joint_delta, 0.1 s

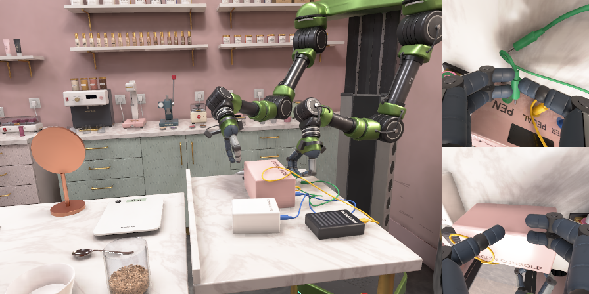R joints 3 36 70 48 -78 132, 724 -130 111, 3 31 -95, -62 -74 -26, 24, tips 0 -21 129, 12 20 131, -12 20 130. L joints -31 14 98 -31 -102 -81, 541 -16 35, 18 -29 -94, 34 92 -21, 4, tips 0 12 128, 12 -9 130, -12 -10 130. Torso joints 664. Base. Camera 1457 500 401, -70 -67 -24, -69 73 -3

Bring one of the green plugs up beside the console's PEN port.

R500500500500500500501t500499500i500500500m500500500 L491537438464536339496t500497499i500504498m500504498 B500500500
